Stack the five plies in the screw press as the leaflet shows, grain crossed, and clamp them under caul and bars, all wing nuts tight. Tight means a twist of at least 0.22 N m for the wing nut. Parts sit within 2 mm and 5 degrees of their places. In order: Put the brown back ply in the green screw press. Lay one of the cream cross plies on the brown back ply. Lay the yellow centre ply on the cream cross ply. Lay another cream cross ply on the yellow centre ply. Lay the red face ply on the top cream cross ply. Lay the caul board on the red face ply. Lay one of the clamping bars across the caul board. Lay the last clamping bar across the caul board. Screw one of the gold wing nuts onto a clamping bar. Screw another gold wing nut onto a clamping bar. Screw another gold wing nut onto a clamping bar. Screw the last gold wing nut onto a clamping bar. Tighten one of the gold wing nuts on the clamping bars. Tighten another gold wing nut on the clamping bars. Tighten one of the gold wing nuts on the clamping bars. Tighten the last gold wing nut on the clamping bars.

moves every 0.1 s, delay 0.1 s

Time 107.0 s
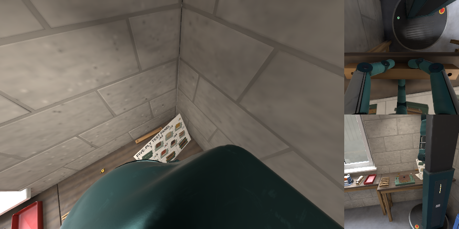C557 R520738280500600500400500494033t500477649i519511649m474515651e485647225

R500497500t500515493i480488488
R500493500t500510495
R500486500
R500481500i484491490m531482483
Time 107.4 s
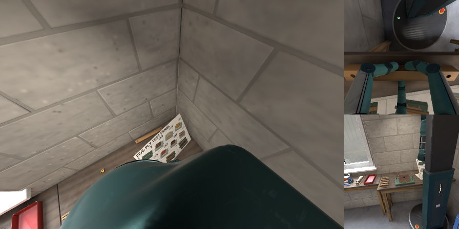C557 R520735280500600500400500494028t500482647i515509647m472516652e485646223

R500482500
R500487500
R500494500
R500498500
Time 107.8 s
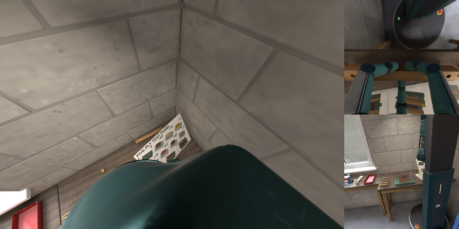C557 R520729280500600500400500494028t500482647i515509647m472516652e484646221

hold
hold
B499500501
B491500507
B476500517
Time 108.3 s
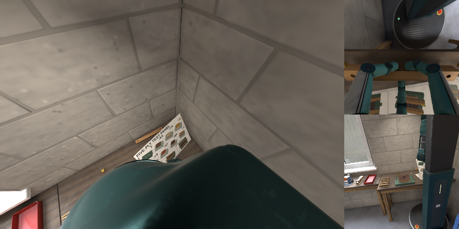C557 R521729280500600500400500494028t500482647i515509647m472516652e485646220

B461499528
B452498535
B449498536
R501499498 B454499531
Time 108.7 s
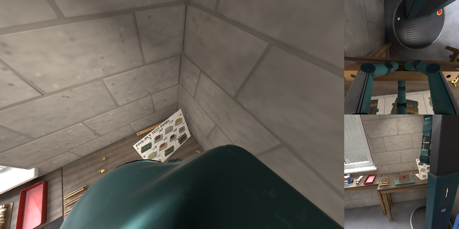C557 R520729281500600500400500494028t500482647i515509647m472516652e484646222

R499500502 B465499524
R497501505500500500500 B481500514
R497501505
hold
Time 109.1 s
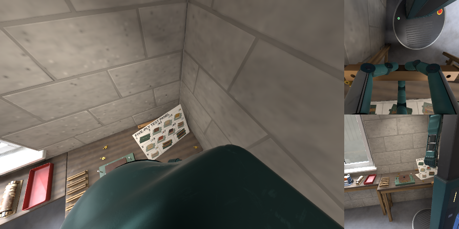C557 R519729281500600501400500494028t500482647i515509647m472516652e483646222

hold
hold
hold
R495494502501501502500
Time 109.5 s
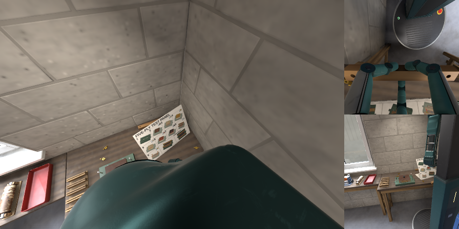C557 R520729280500600500400500494028t500482647i515509647m472516652e484646221

R487487508501503503500
R476477515501506506500
R466469519502509509500
R460464520505513511500
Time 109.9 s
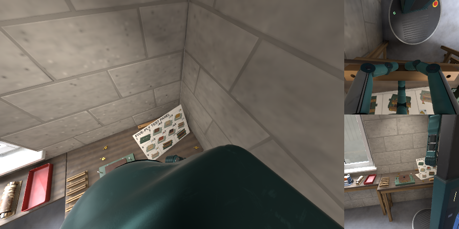C557 R510720286492600503400492503028t500482647i515509647m472516652e487646221

R456464519507517513500
R453464518508520515500
R452466517508522516500
R451468516509525516500
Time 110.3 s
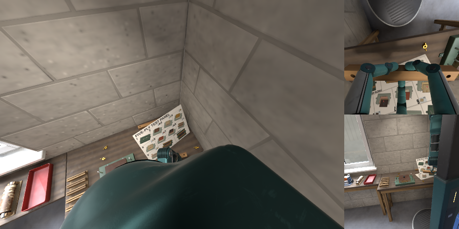C557 R490705294476595520409471528028t500482647i515509647m472516652e491646222

R451470514509528516500
R454474511509529516500
R456477509508528516500
R459480507507528515500
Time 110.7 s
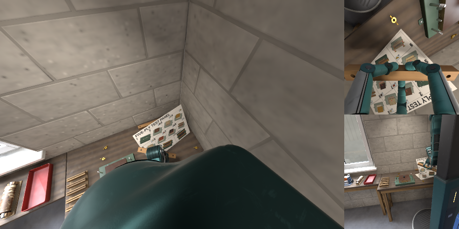C557 R467692300470583547440445559028t500482647i515509647m472516652e497646223

R462483506506527514500
R464486505505527514500
R464488504504528514500
R464489502503529514500
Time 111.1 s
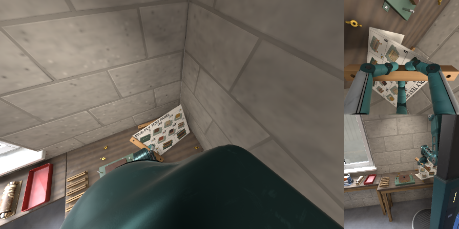C557 R454686302477575562475434570028t500482647i515509647m472516652e501647227

R465491501502530514500
R465493500501530515500
R465495498500531516500
R467497496499531516500
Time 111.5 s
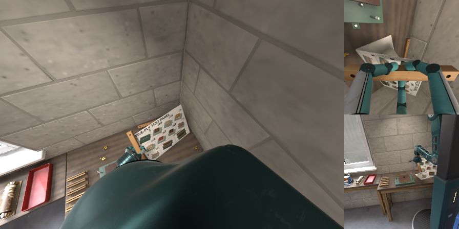C557 R439683303493570571523432569028t500482647i515509647m472516652e498648236

R468500494497531517500
R470503492495531518500
R472505490493530518500
R473508487491529518500
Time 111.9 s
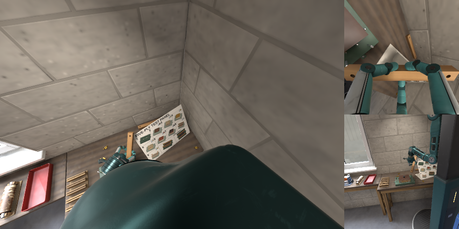C557 R426684299508575566568448551028t500482647i515509647m472516652e490648241

R475512485488529518500
R477517482485527518500
R479521480482526517500
R482525477479524515500
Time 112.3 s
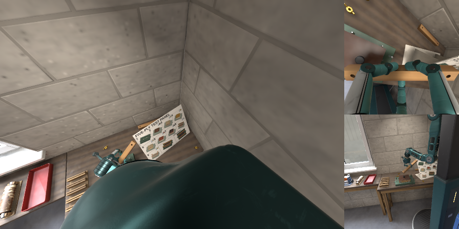C557 R415692291510589544594477524028t500483647i515509647m472516652e485648244

R484529475477523513500
R488533473476520510500
R491534473476517507500
R494527479481512504500
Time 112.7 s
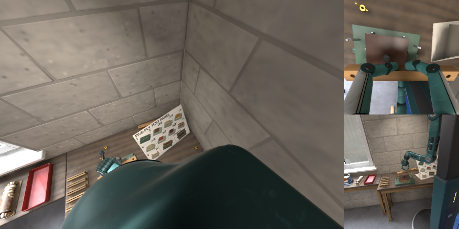C557 R409706278504600507600496498028t500483647i515509647m472516652e484648245

R497518486488508502500
R500509492494504501500
hold
hold
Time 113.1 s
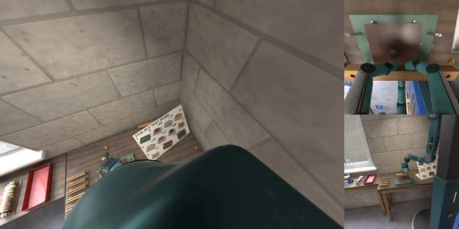C557 R408711274502600495600497491028t500483647i515509647m472516652e483648245

hold
hold
R498501498
R497502495500499500500
R495504490500498499500
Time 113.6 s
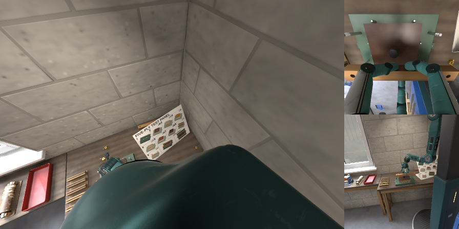C557 R408712273502600495600497491028t500483647i515509647m472516652e483648245

R494505487
R494504488500499499500
R495503491499499499500
R497503495
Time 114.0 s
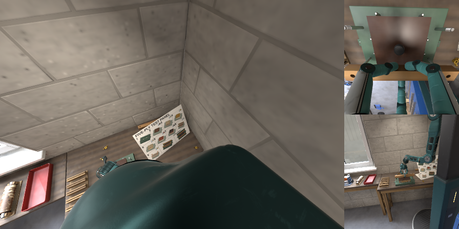C557 R405714268504600495600495494028t500483647i515509647m472516652e481648245

R499502498
R500503500
R501505500
R500506500
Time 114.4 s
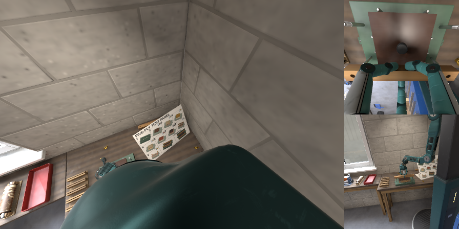C557 R405715268504600495600495494028t500483647i515509647m472516652e481648245

R500507500
R500509500
R500511500
R500511500
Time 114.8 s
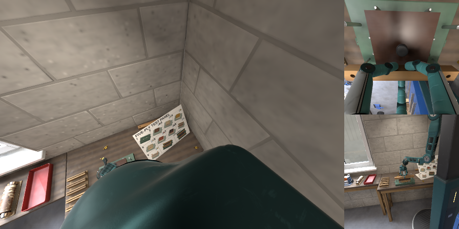C557 R405719268504600495600495494028t500483647i515509647m472516652e480648246

R500510500
R500508500
R500505500
hold
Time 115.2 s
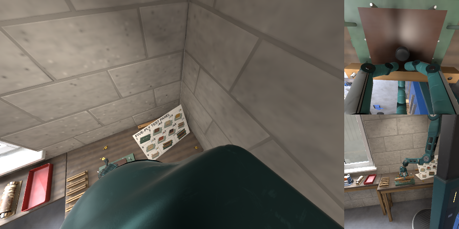C557 R405723268504600495600495494027t500484646i514508647m472516652e479648246

hold
hold
R500501500
R501501500500500501500
R501501500
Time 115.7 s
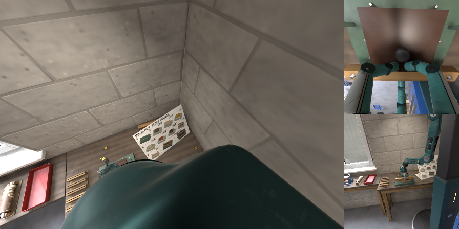C557 R405724268504600495600496494027t500484646i514508647m472516652e479648246

R501502500499500502500
R501503500499500502500
hold
hold
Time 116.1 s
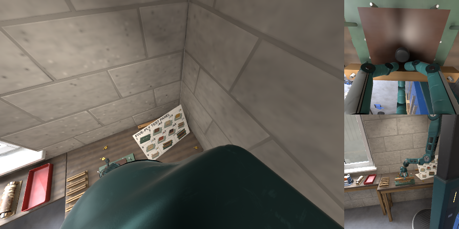C557 R405724268501600493600499494027t500484646i514508647m472516652e480648246

R501503500500500500500
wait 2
Rt500505498i488493493m529483486
R501502500t500496502i498499499m517490493
R501501499t500486505i511506504m504498499
R501499499t500483506i515509506m499501501
R501493499t500484505i517510506m498501501
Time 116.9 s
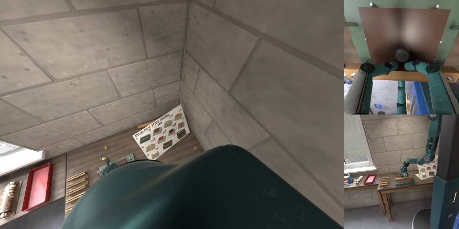C557 R405724268501600493600499494036t500475650i519511649m472516652e481648245

R501485499t500491502i512507503
R501478498t500498500i504502500
R501475498i499500500
R501480500
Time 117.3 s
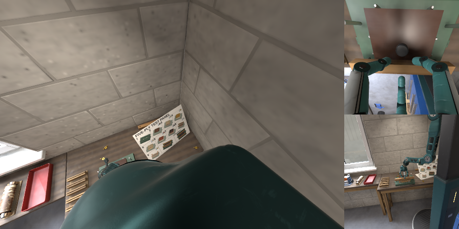C557 R406716267501600494600499494055t500464653i532518653m470517653e483648244

R500487500t500501500i498499500
R499493500
hold
hold
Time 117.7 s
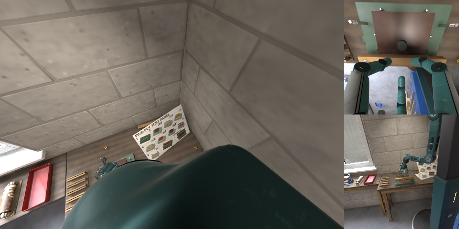C557 R406711267501600494600499494052t500465653i530517653m470517653e484648244

hold
R500496500t500495500i504502500m496502500
R500491500
R500488500
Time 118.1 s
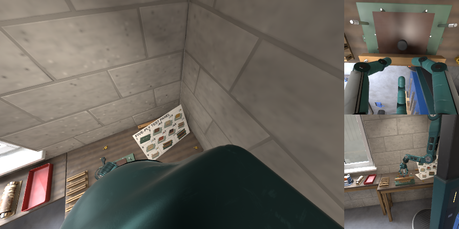C557 R406709267501600494600499494060t500461653i533519653m467519653e484648244

R500487500
R500488500
R500490500
R500494500
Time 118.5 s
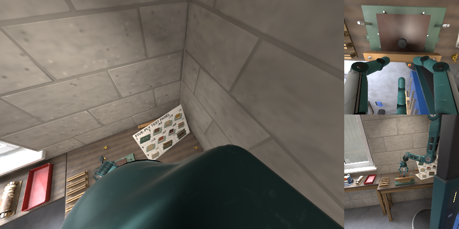C557 R406704267501600494600499494061t500461653i534519653m467519653e484648244

hold
hold
hold
B504500501
B513500505
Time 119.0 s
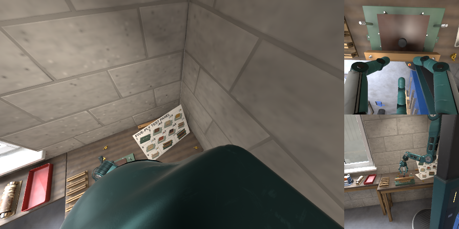C557 R406704267501600494600499494061t500461653i534519653m466519653e483648245

B527500511
B541500515
B551501518
B557501522
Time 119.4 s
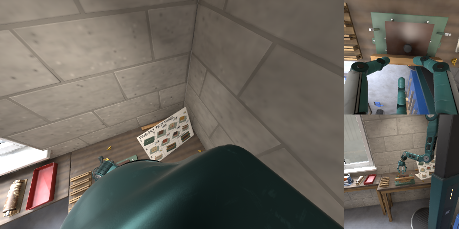C557 R405703267501600494600499494061t500461653i534519653m466519653e483648245

B559501522
B557501522
B551501522
B543500518
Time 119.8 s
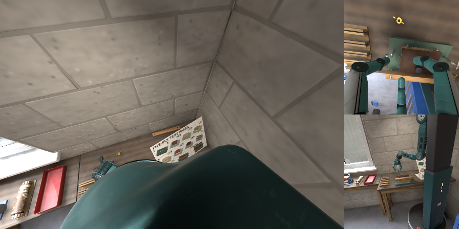C557 R406704267501600493600498494061t500461653i534519653m466519653e482648245

B531500513
B517500508
hold
hold
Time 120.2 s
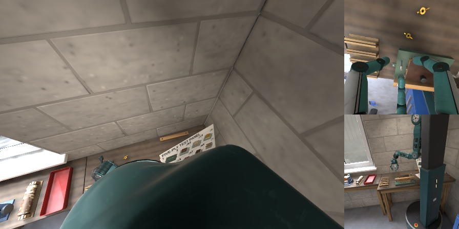C557 R406704266501600493600498494061t500461653i534519653m466519653e485648243

hold
hold
hold
hold
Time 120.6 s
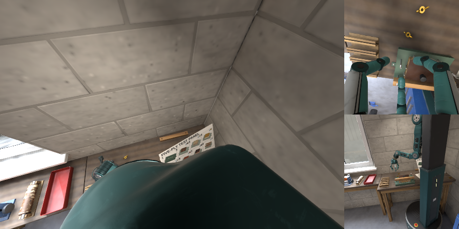C557 R405704267501600494600499494061t500461653i534519653m466519653e483648245

hold
hold
hold
R503503503501495500500
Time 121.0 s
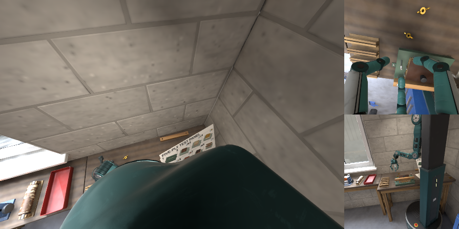C557 R406704267501600494600499494061t500461653i534519653m466519653e484648244

R505509507502489499500
R511515513503480498500
R516518518503471497500
R519519521503467496500
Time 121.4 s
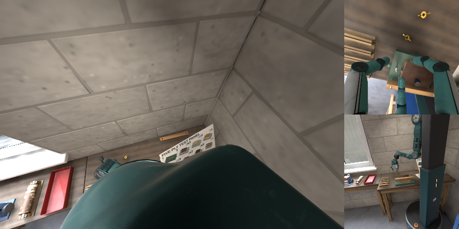C557 R410708271504600498599496517061t500461653i534519653m466519653e483648245

R520519522504465495500
R520518522503464495500
R520516523501463494500
R520515523500463493500
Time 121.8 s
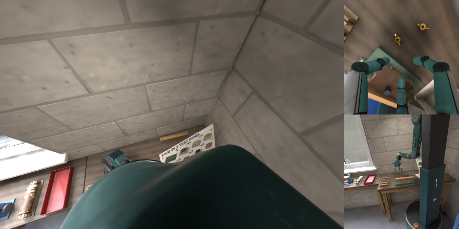C557 R418717281510599506576488564061t500461653i534519653m466519653e477647251

R520514523500464493500
R521512523499464493500
R521510522498464493500
R520509522497464494500
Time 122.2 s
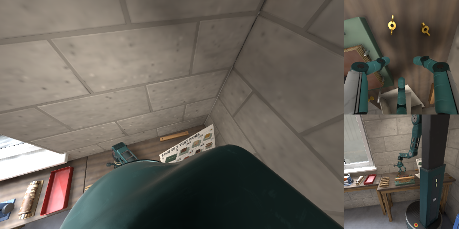C557 R428722291516598512530484594061t500461653i534519653m466519653e471644259

R520508522497464494500
R520506522496464494500
R520505522495464494500
R520505522495464494500
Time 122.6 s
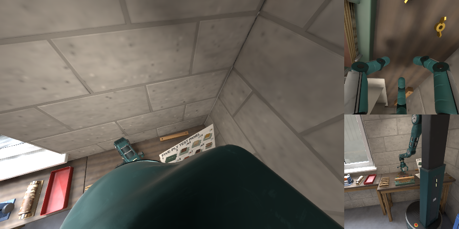C557 R437726300516598515475490596061t500461653i534519653m466519653e465641267

R520504521495464495500
R520502521495464496500
R520501522495464497500
R520501522494464497500
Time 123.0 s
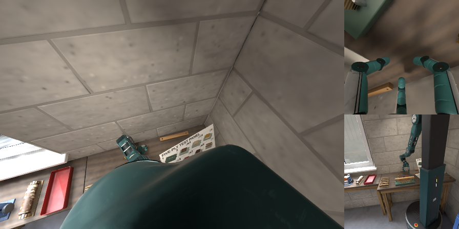C557 R446727310514598514428500569061t500461653i534519653m466519653e464639271

R520501521494464497500
R519500521495463498500
R520499521495463499500
R520498522495463500500
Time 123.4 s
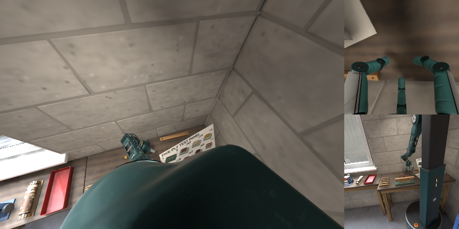C557 R455727318510599511403508522061t500461653i534519653m466519653e469640270

R520498521495463500500
R520497522495463501500
R519496522496464502500
R519494521496465502500
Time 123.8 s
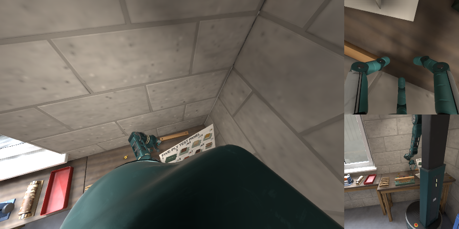C557 R464726328505600505406506467061t500461653i534519653m466519653e476643267

R518494519496467502500
R513495515498475502500
R508496510499484501500
R504498505500492501500
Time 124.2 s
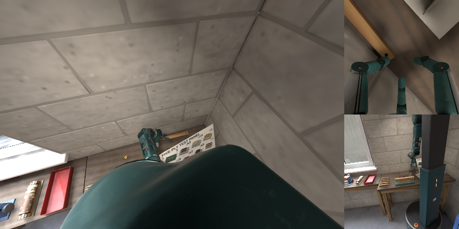C557 R470724335501600500428500431061t500461653i534519653m466519653e481645265

R501499502
hold
hold
hold
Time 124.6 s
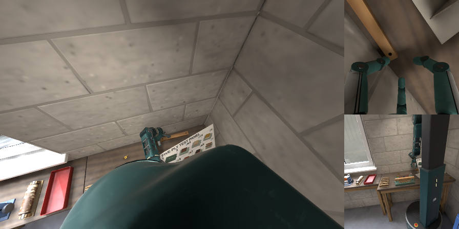C557 R471724336500600500431500428061t500461653i534519653m466519653e482645264

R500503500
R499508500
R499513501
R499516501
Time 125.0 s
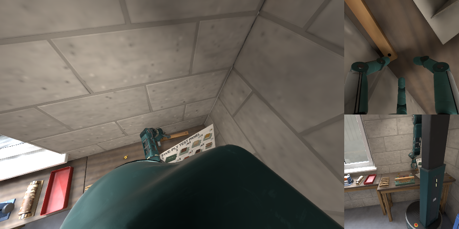C557 R471727336500600500431500428061t500461653i534519653m466519653e481644266

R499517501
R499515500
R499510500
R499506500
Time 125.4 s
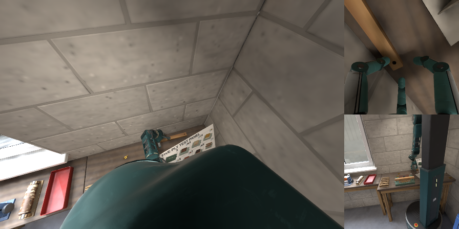C557 R471733336500600500431500428061t500461652i534519653m466519653e479643269

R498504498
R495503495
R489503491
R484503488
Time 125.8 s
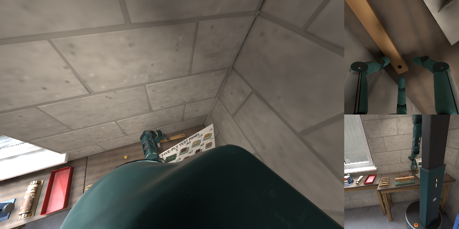C557 R467733334501600501431501428062t500460652i534519653m466519653e478643269

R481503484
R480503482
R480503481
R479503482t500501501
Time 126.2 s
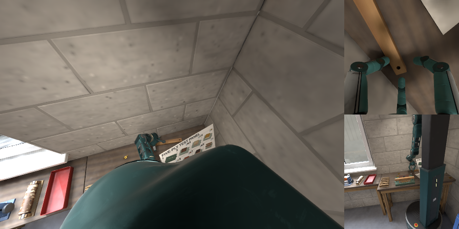C557 R460733328501600501431502428062t500460652i534519653m466519653e476644265

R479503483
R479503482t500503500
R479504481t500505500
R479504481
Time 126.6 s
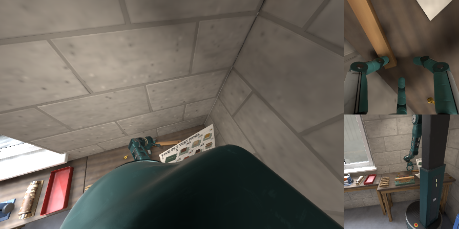C557 R451733321501600502431502428063t500458653i534519653m466519653e474644262

R478504482t500506500
R478504482t500506499
R479504482t500505499
R479500484t500499500
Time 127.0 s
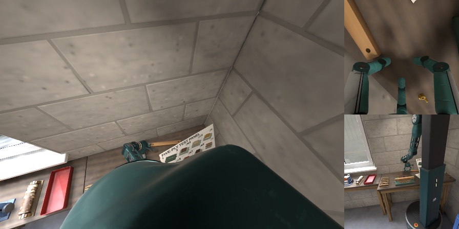C557 R442734314501600501431501428059t500464652i534519653m466519653e471644260

R480499483t500497500
R479499484
R479500484
R480500484
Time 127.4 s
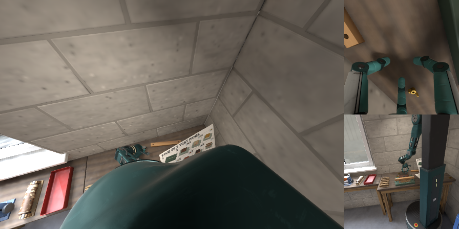C557 R433734307500600501431501428061t500461653i534519653m466519653e466643260

R481500485
R482500487
R487500490
R491500494
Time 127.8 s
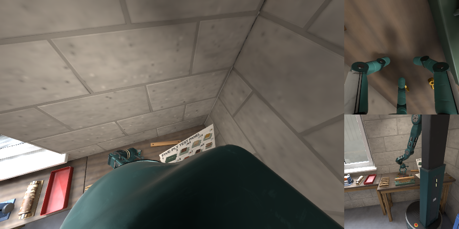C557 R425734301500600500431501428061t500461653i534519653m466519653e461641259

R496500497
R499500499
hold
hold
R501496500
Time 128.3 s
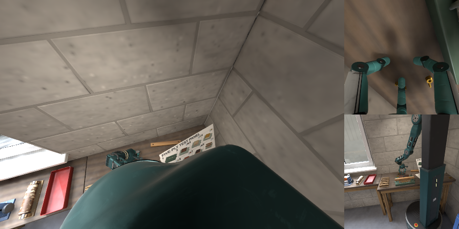C557 R424734300500600500431500428061t500461653i534519653m466519653e460641259

R503492502
R511490506499501500500
R520489512499502500500
R533491519499503499500
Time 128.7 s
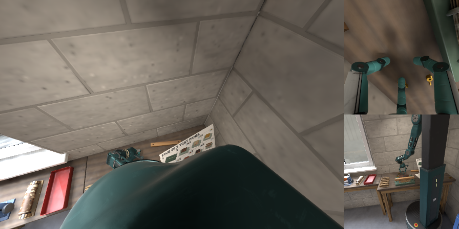C557 R429730303500600499430499429061t500461653i534519653m466519653e466643258

R542494525499503499500
R547497528499504500500
R549498528499504500500
R549498528499504499500
